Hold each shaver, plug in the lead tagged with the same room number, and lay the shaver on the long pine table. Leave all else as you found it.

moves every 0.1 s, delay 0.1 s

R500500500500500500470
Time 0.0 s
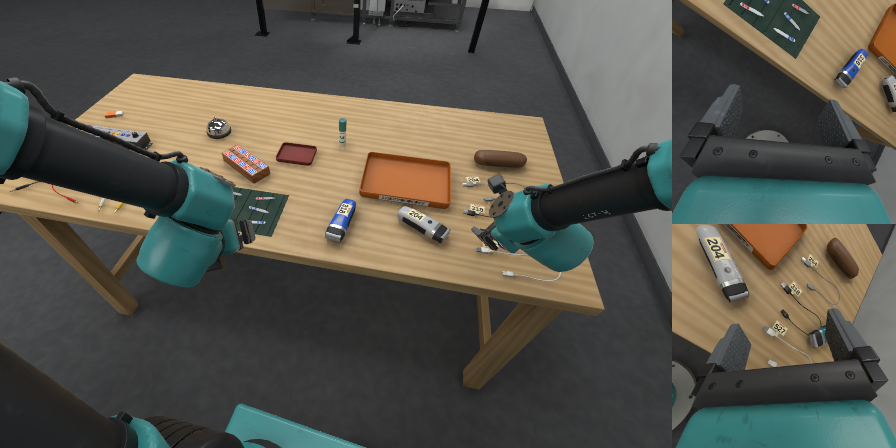C548 R589637380498560580570444544094 L449626354496572569597488519094

R504501503499503501500 L506501500499502501500
R511503507498507503500 L514502501499505502500
R517505510496511504500 L522503501498509504500
R521506512495513505500 L527504501497511505500
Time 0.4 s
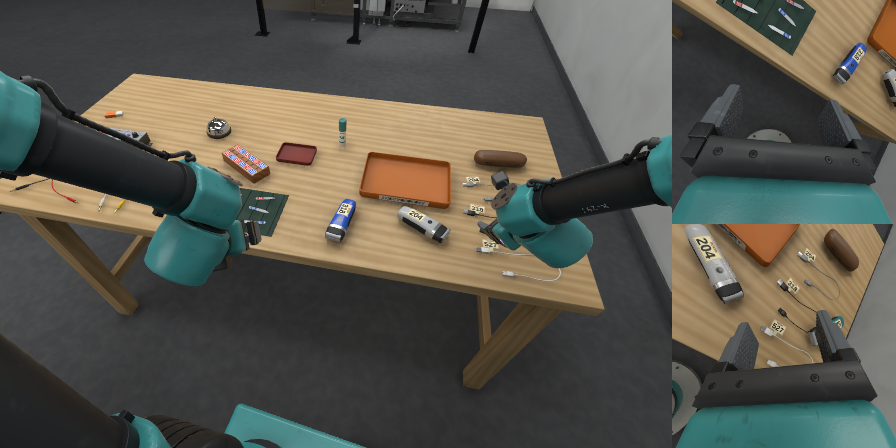C548 R592638382502562579575447540068 L453627355498573568599490514094

R522507513495514505500 L529504501497511505500
R523507514495515505500 L529504502497511504500
R521506513495514506500 L528504502497511504500
R520507513495514506500 L528504501497511505500
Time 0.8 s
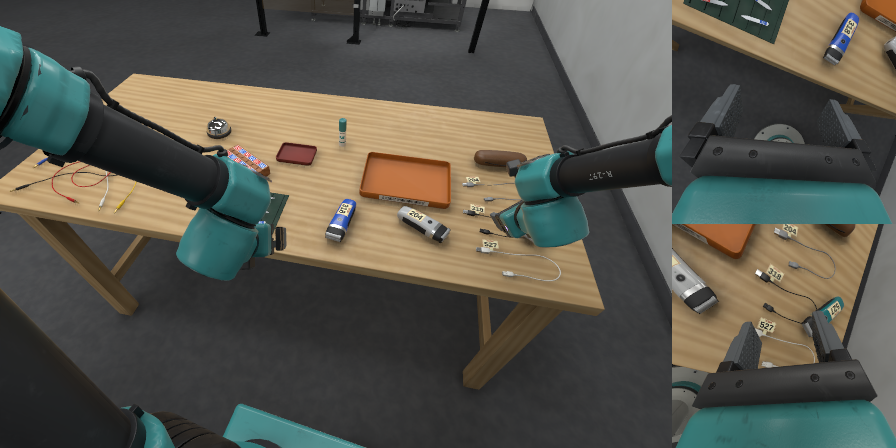C548 R602641388513568572586456526064 L465629355503576565600498498094

R520506512495513506500 L527504501498510504500
R520506512495513506500 L527504502498511504500
R523507513495515506500 L530505501497512505500
R525508515494517507500 L534505501496513505500
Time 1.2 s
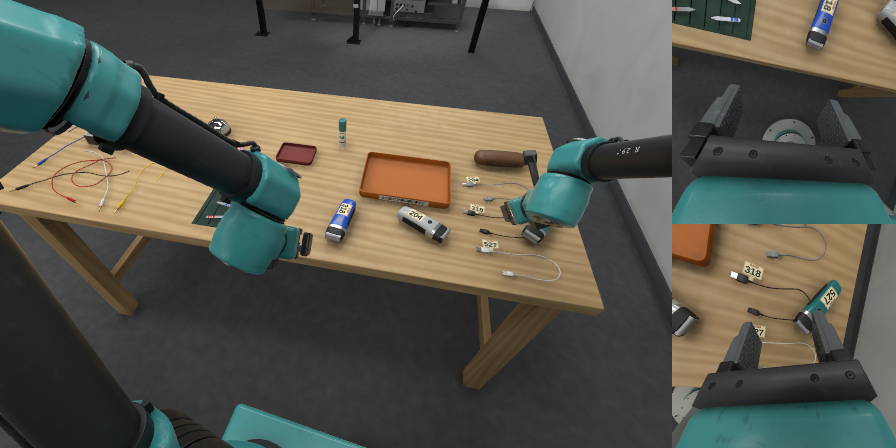C548 R610644394521574564593465510064 L477631356508579561598505481094

R528509517493519508500 L538505501496515506500
R531510519493521509500 L542506502496517507500
R537512522492525510500 L550507502495520508500
R541513525491528511500 L555508502494522509500
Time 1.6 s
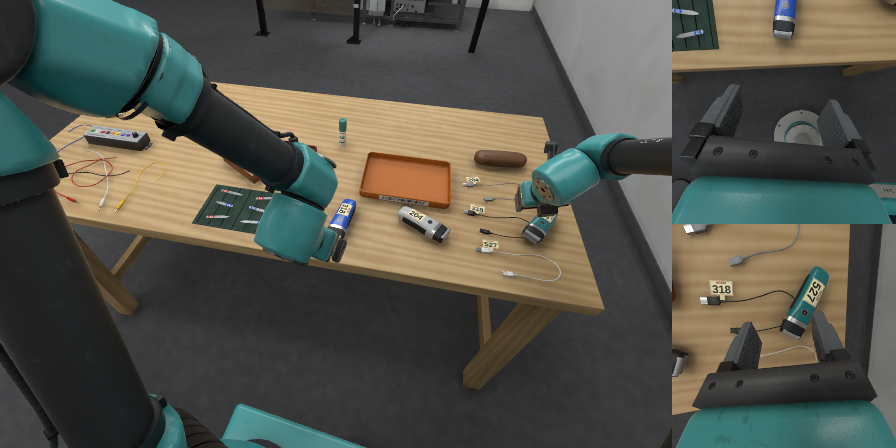C548 R624648402529583547596477484064 L495633357513584553590513458094

R540512525490528511500 L556508503494522509500
R537513524491526510500 L554508503494521509500
R533514522492525509500 L551507502495520508500
R525516517494519507500 L550507502495520508500
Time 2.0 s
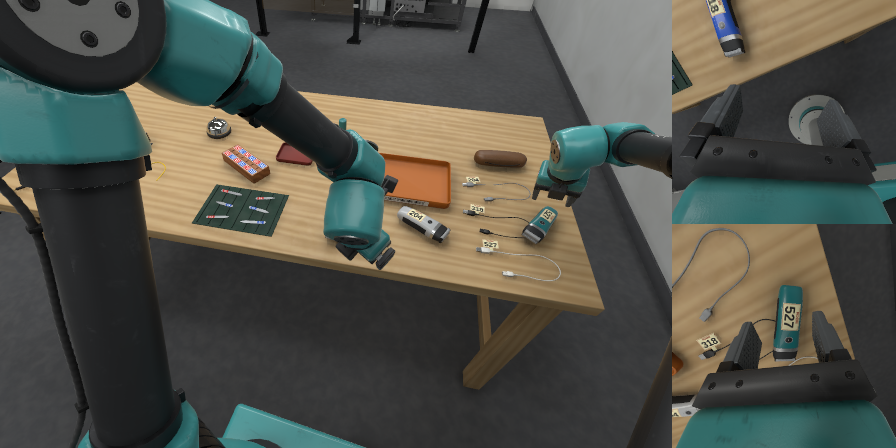C548 R641653413528593522585487449064 L519637358515590540570519431094

R515518509497511504500 L552508502495522509500
R505515503 L554508502494522509500
R501508501 L554508502494522509500
L555508502494522509500
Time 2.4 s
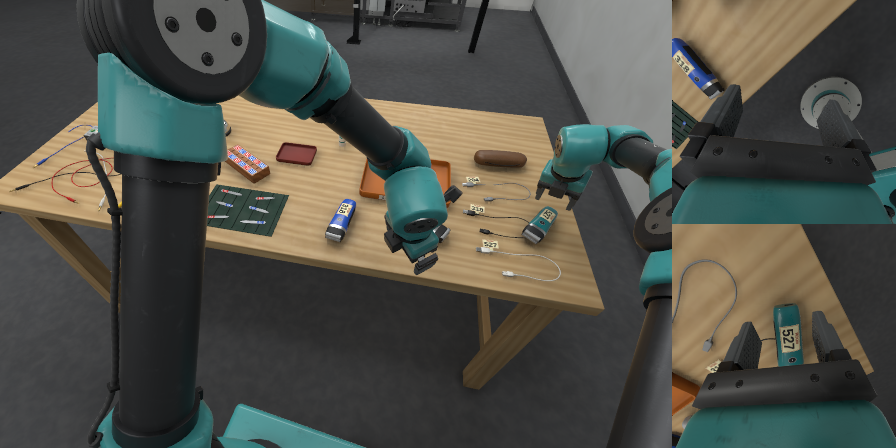C548 R646660416525596514577489437064 L542640359513595528541520411094

L555508502494522509500
L554508502495522509500
L552508503495522509500
L546506502495519508500
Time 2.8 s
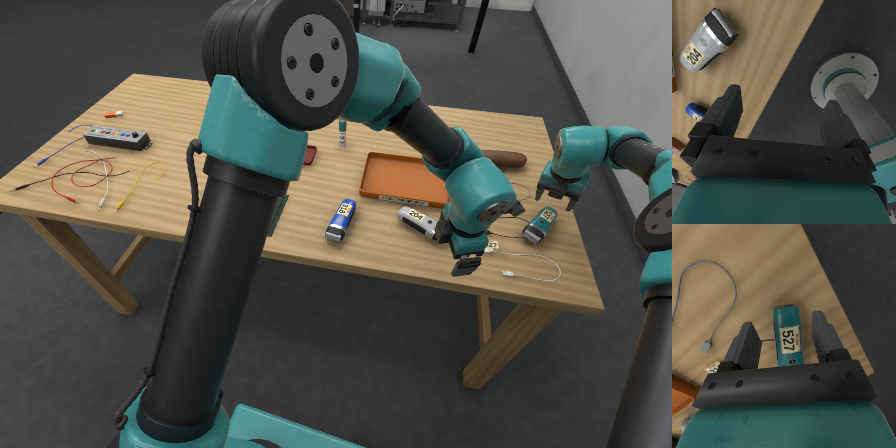C548 R646660416526596514577488438064 L565643359506599516506516401094

L532504501496513505500
L519503501498508502500
L508502501500503501500
L502500500
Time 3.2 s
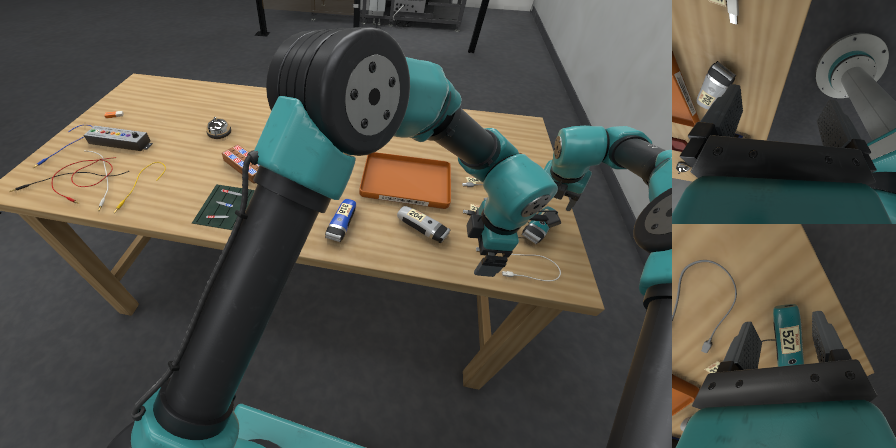C548 R646660416526596514577488438064 L578645360501599510488510401094

hold
hold
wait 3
R498501499503500497500
R497502497507501493500
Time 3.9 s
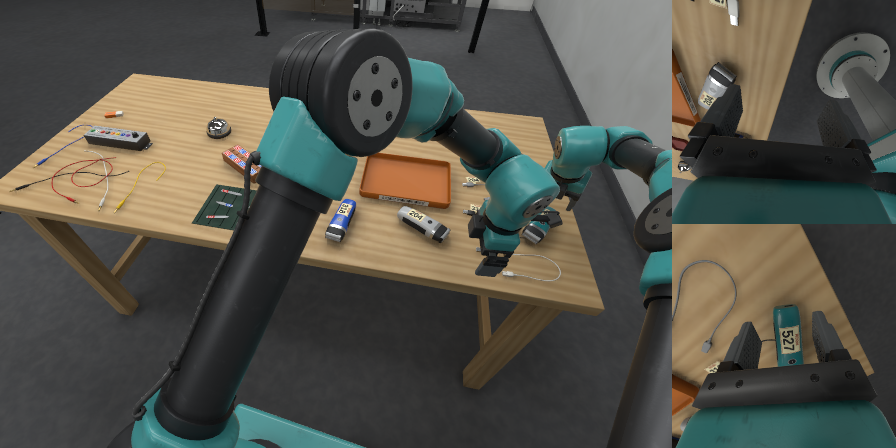C548 R646660416526596514577488438064 L578645360501599511488511401094

R495503494511501488500
R494505491515501485500
R492504491515500485500
R493503492514500486500
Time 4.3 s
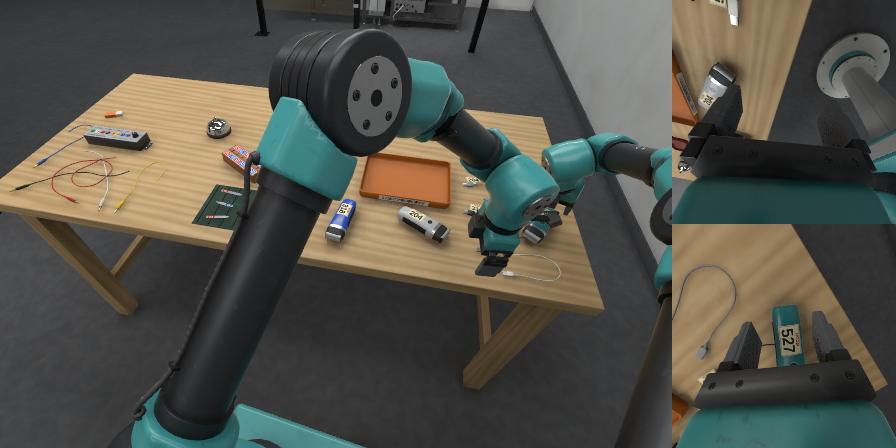C548 R645662414541587529574487434064 L578645360501599511488511401094

R493503494513500486500
R496508494511501489500
R498516495508501492500
R501519496504501495500
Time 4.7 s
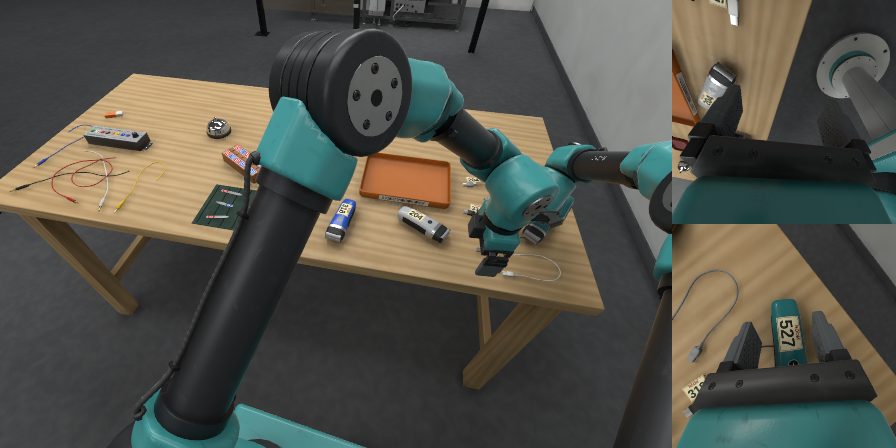C548 R642664411555570545572486432064 L578645360501599511488511401094

R500516498501500498467
R501510499
R501505499
hold
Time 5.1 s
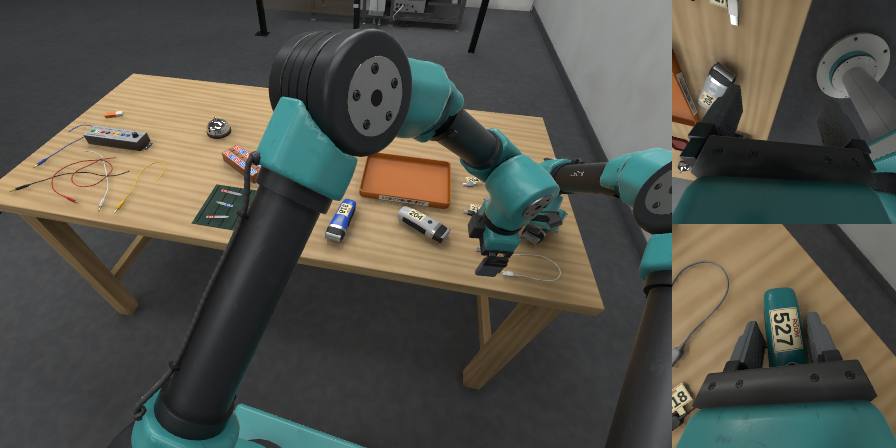C548 R642670410558566547571486431049 L578645360501599511488511401094

hold
R500501500
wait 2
R501494500
R502486498
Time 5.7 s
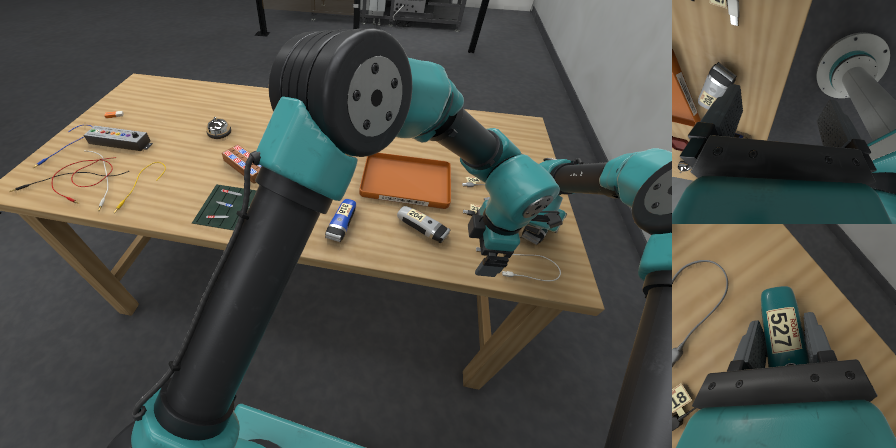C548 R642671410558566547571486431047 L578645360501599511488511401094

R507479488500497500500
R513478477500493500500
R517485465500491500500
R517495457499489499500
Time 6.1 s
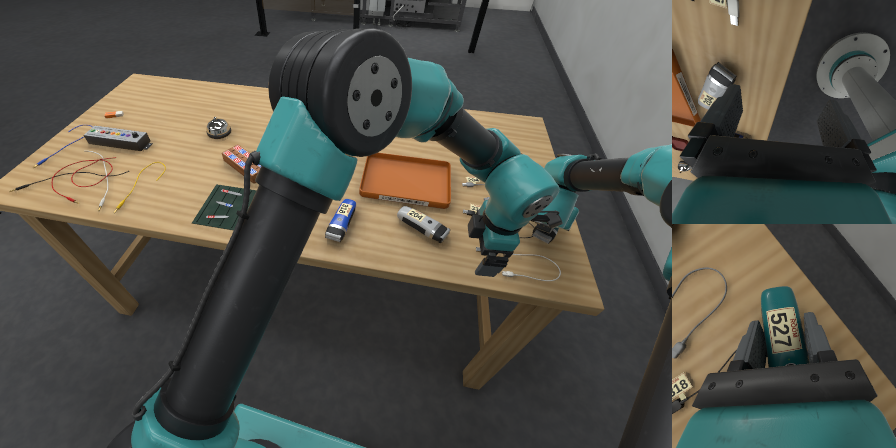C548 R645663405556566550575486435047 L578645360501599511488511401094

R513499453499488499500
R507499452499489500500
R499499451499489499500
R493499451499489499500 L501501500500500500460
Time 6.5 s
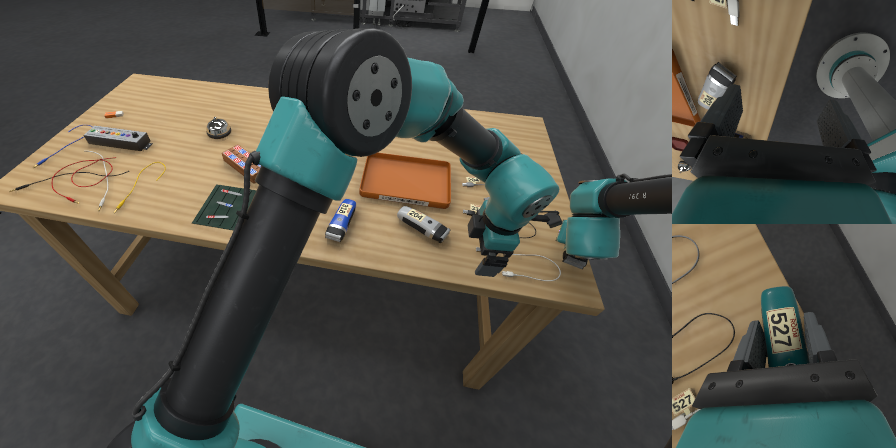C548 R651662385547566558585485449047 L578645360501599511488511401094

R487499452499490499500 L507503502500500500460
R484500453499491499500 L516507503500500500460
R481500457499491500500 L528514505500500500460
R481499460499492500500 L540520507500500500460
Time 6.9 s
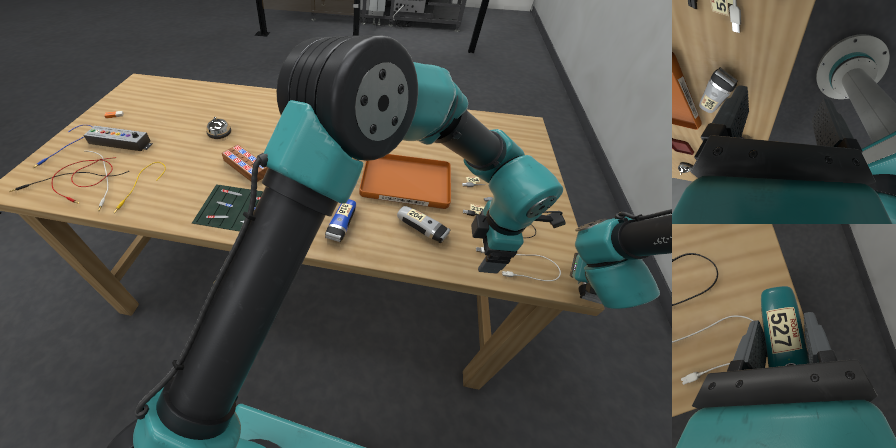C548 R646662363538567564591483463047 L581647361501599510488510401075

R485500469500494500500 L546523509500500500464
R490500481500496500500 L546523509
R495500491 L545525508
L540526507
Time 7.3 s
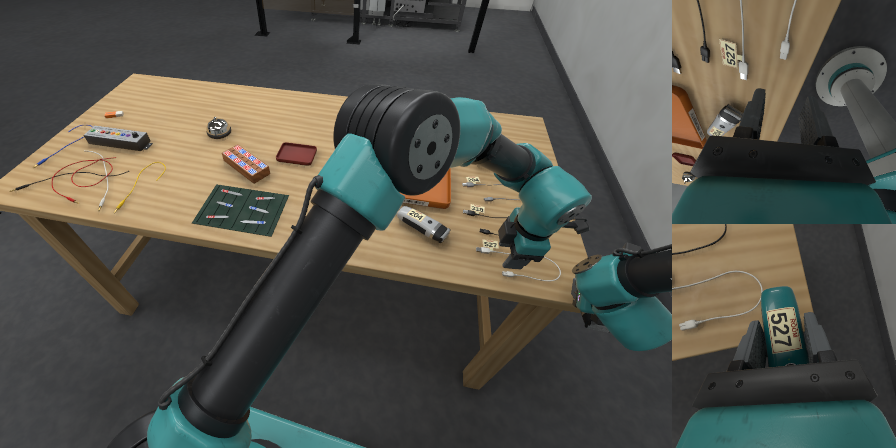C548 R639662350532567567594482472047 L600656365501599510488510401039

L525524505
L510519502
L502510501
L500504500
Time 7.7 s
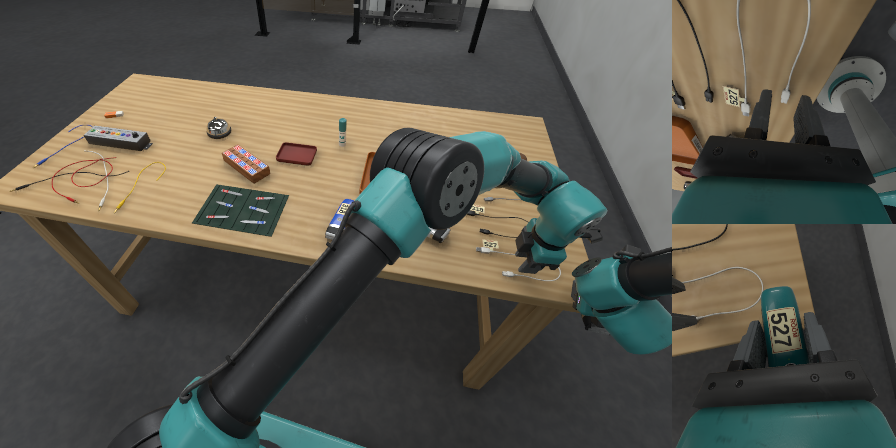C548 R639662349532567567595482473047 L611666367501599510488510401030

hold
hold
hold
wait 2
L499505499
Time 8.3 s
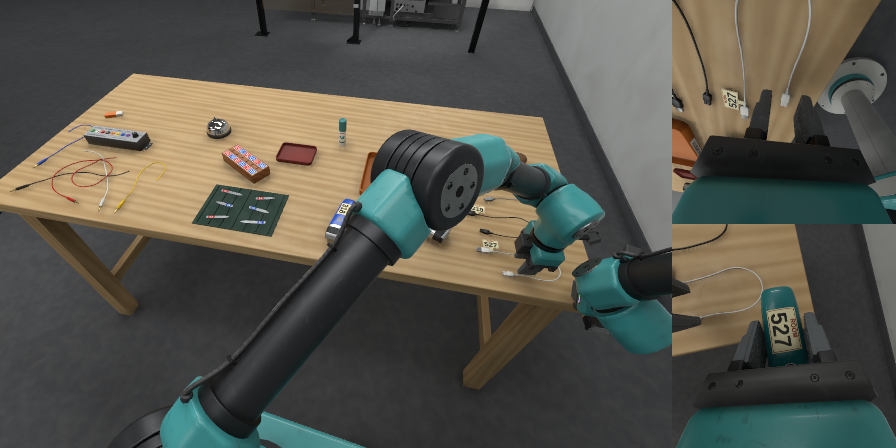C548 R639662349532567567595482473047 L611667367501599510488511401030

L499510498
L499515498
L499517499
L499515500
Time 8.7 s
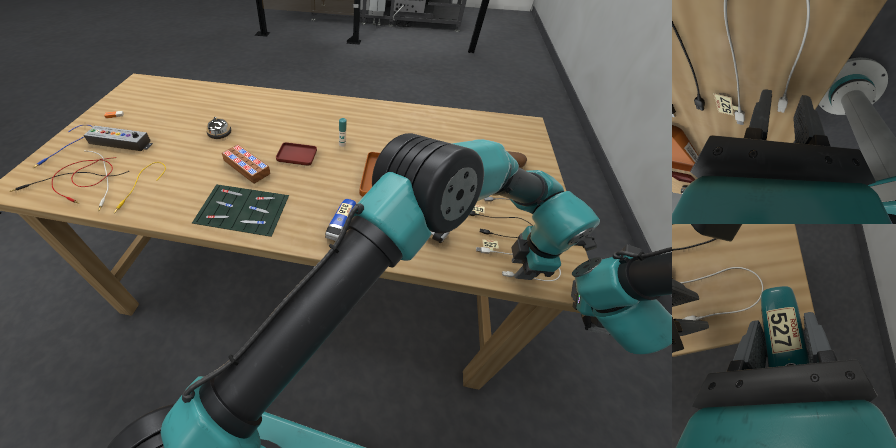C548 R639662349532567567595482473047 L611672366501599510488510401030

L499512500
L500510501
L500507501
L500504500
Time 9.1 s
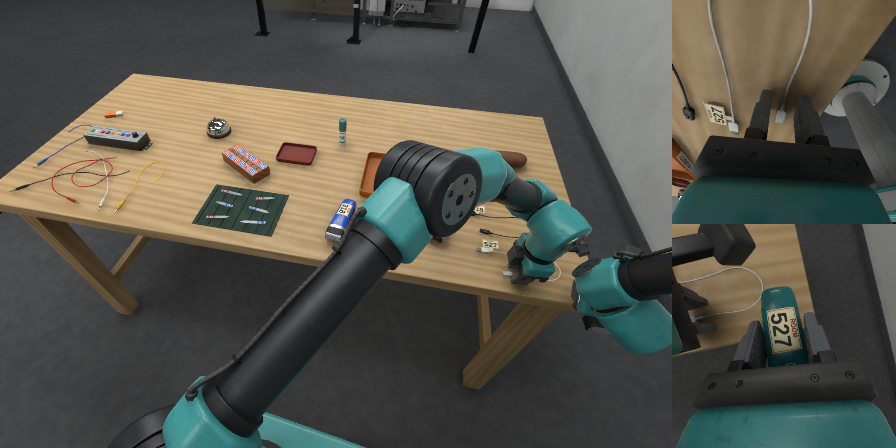C548 R639662349532567567595482473047 L610677366501599510488510401030

L500501500
L500501500500500500470
hold
hold
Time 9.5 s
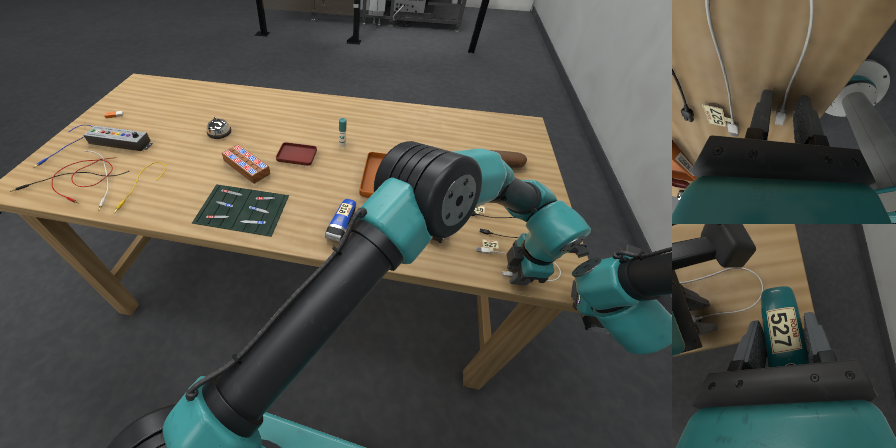C548 R639662349532567567595482473047 L610678366501599510488510401024

hold
hold
hold
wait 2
L500491500
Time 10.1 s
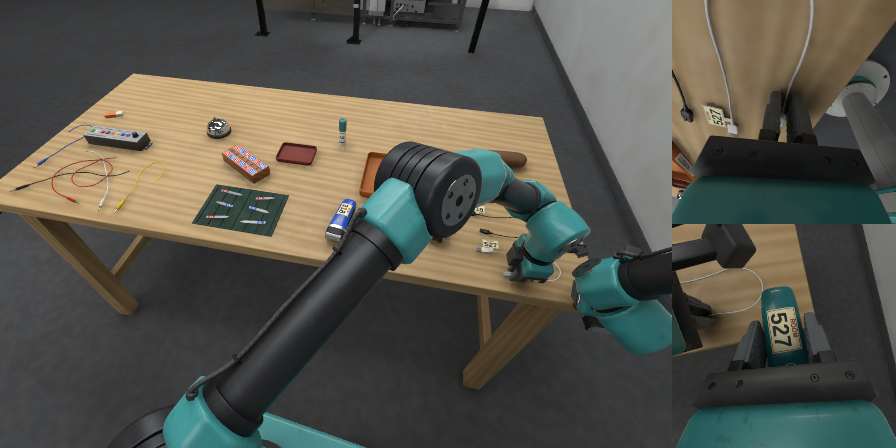C548 R639662349532567567595482473047 L610678366501599510488510401012

R499500501 L500482502500498500500
R494499505500501498500 L501475512500490498500
R487499510501502497500 L501475522499481497500
R476498519502504496500 L500480530498474496500
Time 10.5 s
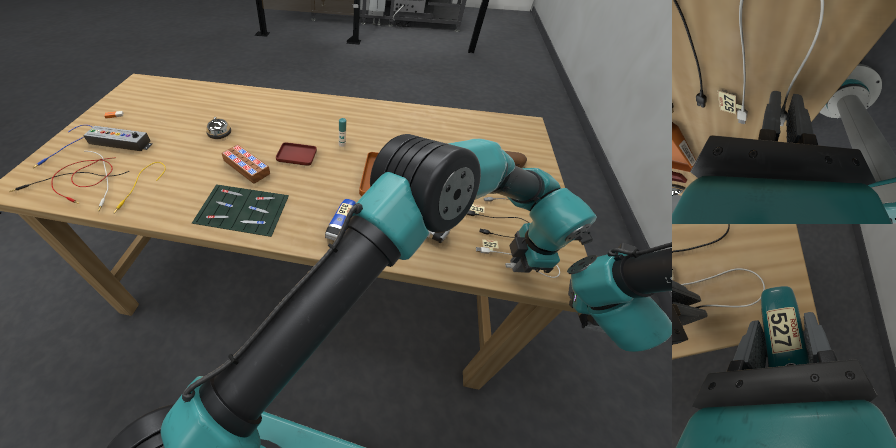C548 R637662351534566567594481472047 L611670370502599511499511401012

R466498527502506495500 L501486534498470496500
R461498531502507493500 L501490536499469495500
R460497532502507493500 L501491535499469495500
R459497532502507493500 L500490536499469495500
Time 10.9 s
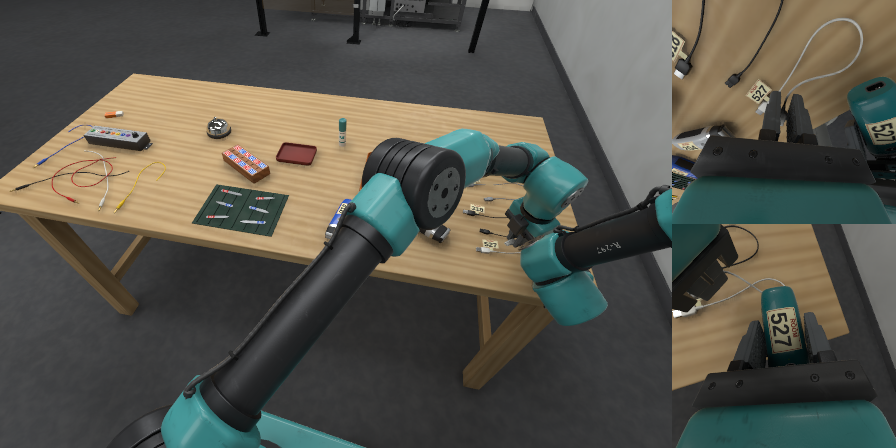C548 R622661362545561565589474462047 L611664384504599509543507410012

R459497532503507493500 L500490536499469495500
R461497531503506493500 L501491533499470495500
R463497530502506494500 L499492528499472496500
R471498523502505496500 L495496512500481497500
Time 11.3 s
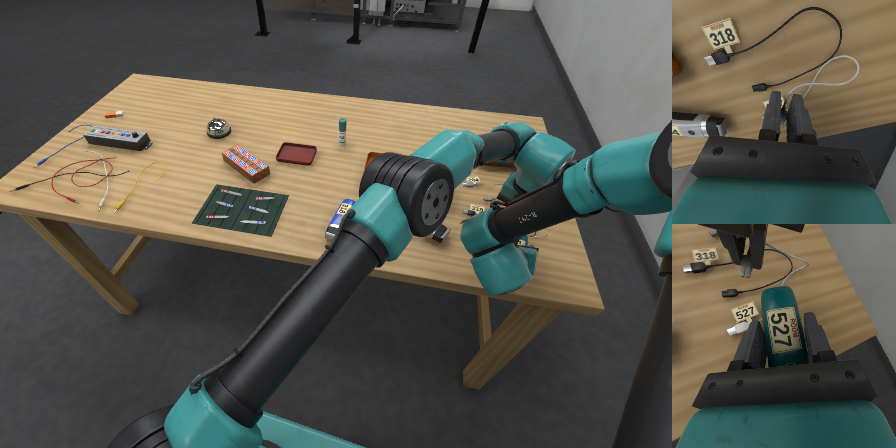C548 R604659376558553562582467452047 L611659399506599510579501439012

R482499514501503497500 L492499496501492499500
R492499506 L494500493500498500500
R498500502
L500501499500500500500
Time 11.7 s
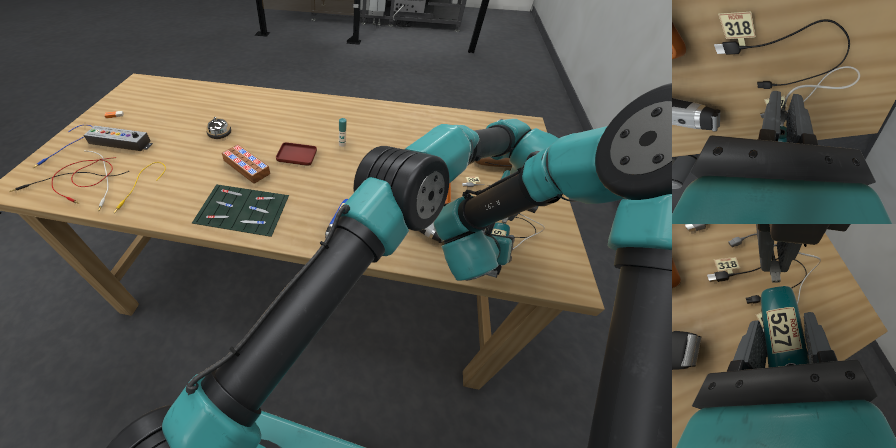C548 R597659381562550560578465449047 L608659399506599511586500449012

hold
hold
R500499500
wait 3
L499499498499498497500
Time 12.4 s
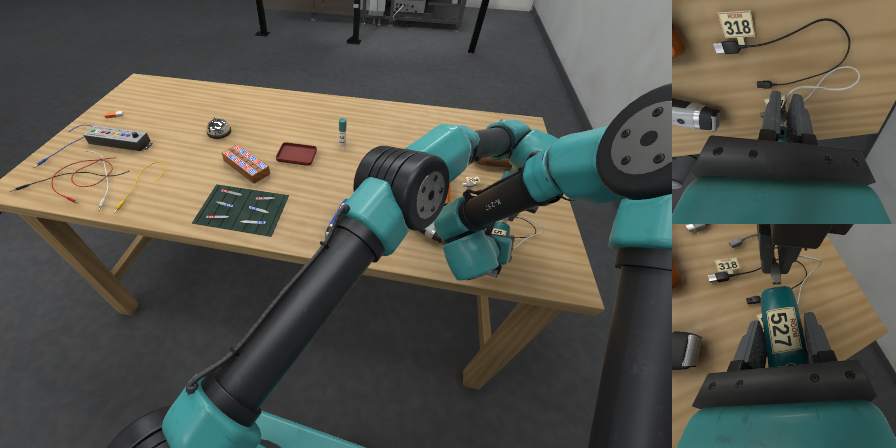C548 R597659381562550561578465449047 L609659399507599511586500449012

L498498496499497495500
L497498496499497494500
L497499495498497494500
L498499496
